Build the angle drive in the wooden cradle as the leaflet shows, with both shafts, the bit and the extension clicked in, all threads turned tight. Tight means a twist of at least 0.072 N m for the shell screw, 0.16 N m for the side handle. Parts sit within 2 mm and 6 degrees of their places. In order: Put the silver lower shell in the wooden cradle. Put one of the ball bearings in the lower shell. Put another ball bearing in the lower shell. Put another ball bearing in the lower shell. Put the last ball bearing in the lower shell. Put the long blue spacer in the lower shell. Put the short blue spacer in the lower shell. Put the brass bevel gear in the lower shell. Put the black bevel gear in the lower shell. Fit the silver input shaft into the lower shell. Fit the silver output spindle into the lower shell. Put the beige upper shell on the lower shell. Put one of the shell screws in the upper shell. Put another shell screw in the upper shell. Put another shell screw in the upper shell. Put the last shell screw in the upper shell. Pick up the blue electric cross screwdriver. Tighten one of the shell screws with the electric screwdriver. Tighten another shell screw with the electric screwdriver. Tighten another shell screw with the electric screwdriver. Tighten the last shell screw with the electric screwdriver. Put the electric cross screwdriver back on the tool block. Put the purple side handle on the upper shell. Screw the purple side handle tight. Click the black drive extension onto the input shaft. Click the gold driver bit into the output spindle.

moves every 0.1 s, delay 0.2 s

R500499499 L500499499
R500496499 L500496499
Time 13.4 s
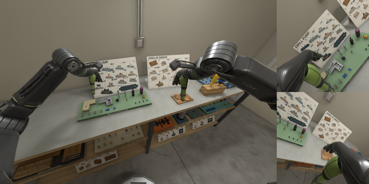C541 R551571336500600500502500600096t515488623i521606624m504606625r487607622l472604602e616552284 L442581358500600501499501400096t515512623i521394624m504394625r487393622l472396602e391570288 E500541

R500489499e499491501 L500489499e501491501
R500481499e500483500 L500481499e500483500
R500479499e500479500 L500478499e500479500
R500484498e500483500 L500484498e500483500
R500491498e500491500 L501491498e500491500
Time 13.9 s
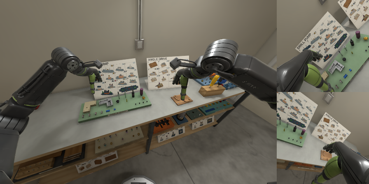C541 R551571337500600500502500600096t515488623i521606624m504606625r487607622l472604602e616551284 L442580358500600501499501400096t515512623i521394624m504394625r487393622l472396602e391570288 E500541

hold
L500499499
hold
R500498499
hold
B501497501
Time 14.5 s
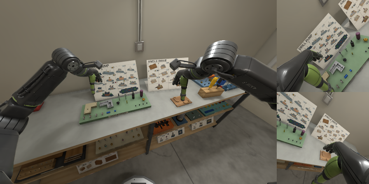C541 R551571336500600500502500600096t515488623i521606624m504606625r487607622l472604602e616551284 L442581358500600501499501400096t515512623i521394624m504394625r487393622l472396602e391570288 E500541

B504491504
B508483508
B512475511
B515467514
B519460517
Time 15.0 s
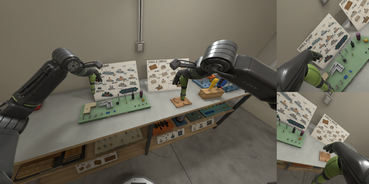C541 R552571337501600500502500600096t515488623i521606624m504606625r487607622l472604602e616551284 L442581358501600501499501400096t515512623i521394624m504394625r487393622l472396602e391570289 E500541

B522455521
B524450523
B526445525
B528442526
B529439527
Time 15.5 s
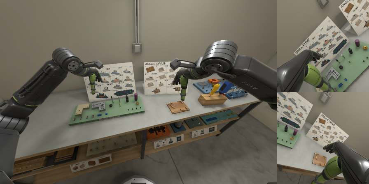C541 R551571337500600500502500600096t515488623i521606624m504606625r487607622l472604602e616551284 L442581358500600501499501400096t515512623i521394624m504394625r487393622l472396602e391570289 E500541

B530437528
B531434529
B531436529
B531436529
B530439528
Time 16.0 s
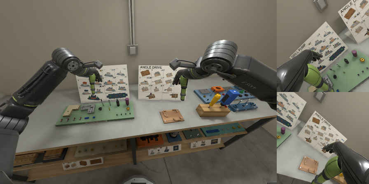C541 R551571337500600500502500600096t515488623i521606624m504606625r487607622l472604602e613551281 L442581358500600501499501400096t515512623i521394624m504394625r487393622l472396602e388570288 E500541

B528442526
B526446524
B523451522
B521456520
B518462517
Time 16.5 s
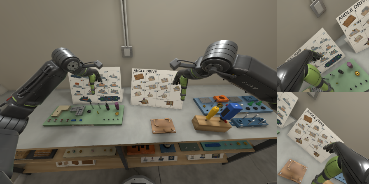C541 R551571336500600500502500600096t515488623i521606624m504606625r487607622l472604602e613551281 L442581358500600501499501400096t515512623i521394624m504394625r487393622l472396602e388570287 E500541

B514469514
B511476511
B508483507
B504492503
hold
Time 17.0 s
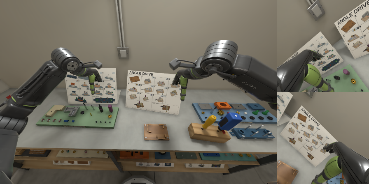C541 R551571336500600500502500600096t515488623i521606624m504606625r487607622l472604602e614551283 L441581357500600501499501400096t515512623i521394624m504394625r487393622l472396602e389570287 E500541

hold
hold
hold
hold
E503500
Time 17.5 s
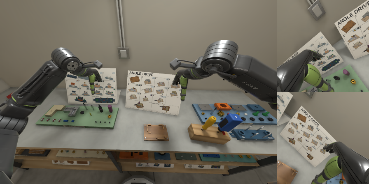C541 R551571336500600500502500600096t515488623i521606624m504606625r487607622l472604602e617551284 L442581358500600501499501400096t515512623i521394624m504394625r487393622l472396602e391570288 E500541

E520499
E545498
E565497
E564498
E545498
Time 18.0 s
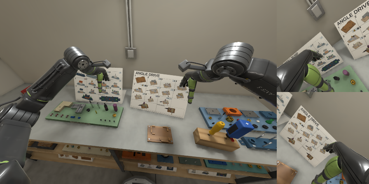C540 R566571328500600500516500599096t515488623i521606624m504606625r487607622l472604602e623551267 L461581365500600501484501401096t515512623i521394624m504394625r487393622l472396602e400570303 E509540

hold
hold
hold
hold
hold
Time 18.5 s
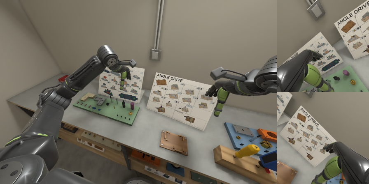C540 R581571317500600500531500595096t515488623i521606624m504606625r487607622l472604602e627552247 L483581369500600501469501405096t515512623i521394624m504394625r487393622l472396602e413570318 E518540

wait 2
Lr500503501
Li501500500m501500500r500525500l501510505
Li502500500m502500500r501555484l504540505
Li502500500r502557458l507562483
Lr502535448l506549456
Lr501511468l503521457
Ll500501479
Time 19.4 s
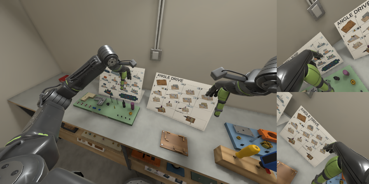C540 R581571316500600500531500595096t515488623i521606624m504606625r487607622l472604602e627552247 L483581369501600501469501405096t515512623i523395624m506394625r488450603l476440605e413570318 E518540

Lr501500498l500500495
Lr501500498l500500498
Lr500500498e494488499
Lr500500497l500499497e489477498
Ll501500498e488474497
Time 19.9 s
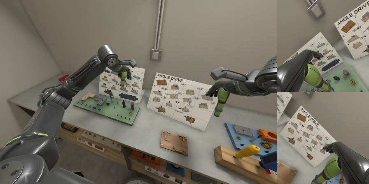C540 R581571316500600500531500595096t515488623i521606624m504606625r487607622l472604602e627552247 L483581369500600501469501405096t515512623i523394624m506394625r490460570l479462563e413570318 E518540

Ll500500498e491477497
Ll500500499e492475497
Le492476497
Re500500500 Le494477496
Le496475496
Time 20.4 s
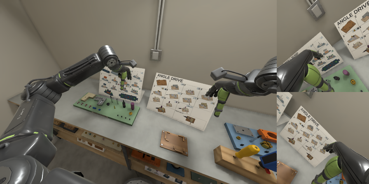C540 R581571316500600500531500595096t515488623i521606624m504606625r487607622l472604602e627551247 L483581369500600501469501405096t515512623i523394624m506394625r490460567l479461560e407555316 E518540

Le497478496
Le499476496
L500498499e498476495
Le499478495
Le502478496
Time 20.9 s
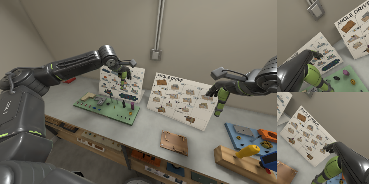C540 R581571316500600500531500595096t515488623i521606624m504606625r487607622l472604602e627551247 L483581369500600500469500405096t515512623i523394624m506394625r490460567l479461560e405545314 E518540

Le502477495
L501498499e503475494
Le505475494
Le505480495
hold
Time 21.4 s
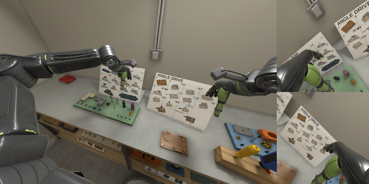C540 R581571316500600500531500595096t515488623i521606624m504606625r487607622l472604602e627552247 L483581369500600500469500405096t515512623i523394624m506394625r490460567l479461560e406530310 E518540

hold
L499499499
hold
hold
L496496500
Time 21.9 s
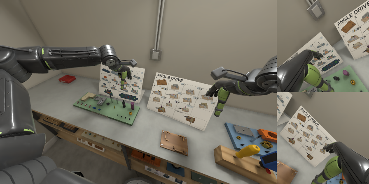C540 R581571317500600500531500595096t515488623i521606624m504606625r487607622l472604602e627551247 L483581369500600500469500405096t515512623i523394624m506394625r490460567l479461560e406527309 E518540

L490495502t500495501i500507501m500506500
L481501506t500488501i500515501m500512500
L471511510500499499500t500488501i500514501m500512500e485510493
L461522515t500487500i501510500m500512500e482514491
L455529517500499500500t500495500i500504500m500505500
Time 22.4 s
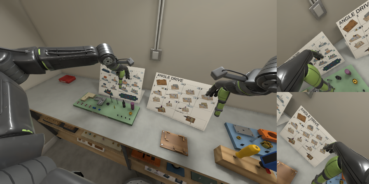C540 R581571317500600500531500595096t515488623i521606624m504606625r487607622l472604602e627551247 L477581372500600500469500405084t515503624i523406626m506403625r490460567l479461560e402530307 E518540

L452534518500499501500t500495500i500503500m500505500
L450536519500498501500t500496500i500501500m500502500r500500499
L451536518500498500500t500488500i500504500m500505500r500500498l500500498
L451535518501498500500t500496500i500502500m500502500r500500499l501500500
L450535518501498500500t500502500i500499500r500500501l500500501
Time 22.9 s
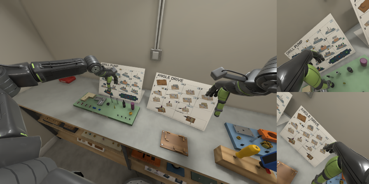C540 R581571317500600500531500595096t515488623i521606624m504606625r487607622l472604602e627552247 L453599382500600500471500404065t515493624i524413626m506412625r490460566l479461559e393541302 E518540

L451535518i500498500l500500501
L452536518500499500500
L455535517500498501500
L463534514
L474529510
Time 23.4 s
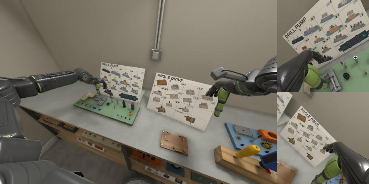C540 R581571317500600500531500595096t515488623i521606624m504606625r487607622l472604602e628552247 L429616391500600499474500404063t515492624i524414626m506414625r490460566l479461560e391549301 E518540

L485522505
L493515502
L499507500
hold
hold
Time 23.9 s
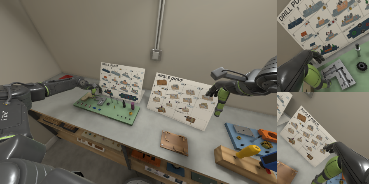C540 R581571316500600500531500595096t515488623i521606624m504606625r487607622l472604602e628552247 L416631397500600499475499403063t515492624i524414626m506414625r490460566l479461560e394555304 E518540

hold
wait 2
L501497498
L501496497
hold
hold
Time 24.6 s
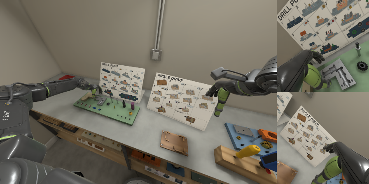C540 R581571317500600500531500595096t515488623i521606624m504606625r487607622l472604602e627552247 L416632397500600500475499403063t515492624i524414626m506414625r490460566l479461560e394556305 E518540

L501499499
hold
L502503498501500500500
L502507496502501500500
L501511495
L501513496501500501500
